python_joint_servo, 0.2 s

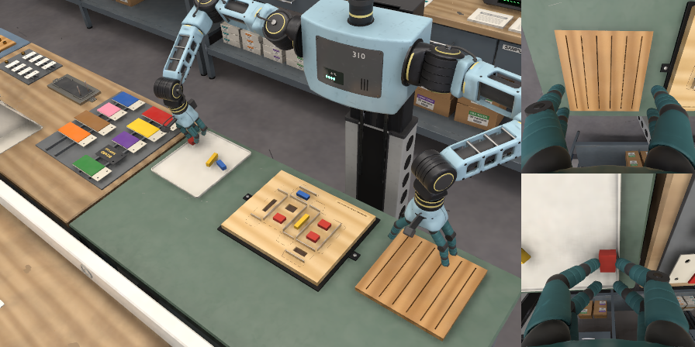R joints 48 101 -78 108 -87 74 -75, 261 -492 30, -26 4 -96, -15 -99 0, 19, tips 19 -18 131, 19 17 132, -19 15 131, -19 -17 131. L joints 107 80 -109 114 -88 87 -61, 414 355 152, 0 0 -100, -8 -100 0, 112, tips 18 66 131, 19 -66 131, -19 -66 131, -19 66 131. Torso joints 770. Base. Camera 1202 594 1124, -55 -48 -68, -58 81 -10
right.servo_j([0.834, 1.764, -1.367, 1.885, -1.527, 1.291, -1.309])
right.gripper.move(0.019)
right.move_thumb(0.019, -0.018, 0.131)
right.move_index(0.019, 0.017, 0.132)
right.move_middle(-0.019, 0.015, 0.131)
right.move_ring(-0.019, -0.017, 0.131)
left.servo_j([1.859, 1.393, -1.898, 1.989, -1.537, 1.510, -1.064])
left.gripper.move(0.112)
left.move_thumb(0.018, 0.066, 0.131)
left.move_index(0.019, -0.066, 0.131)
left.move_middle(-0.019, -0.066, 0.131)
left.move_ring(-0.019, 0.066, 0.131)
torso.move(0.770)
base.move(0.000, 0.000, 0.000)

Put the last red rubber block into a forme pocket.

right.gripper.move(0.020)
right.move_thumb(0.019, -0.019, 0.131)
right.move_index(0.019, 0.017, 0.130)
right.move_middle(-0.019, 0.010, 0.131)
right.move_ring(-0.019, -0.013, 0.131)
left.move_middle(-0.019, -0.065, 0.131)
left.move_ring(-0.019, 0.065, 0.131)
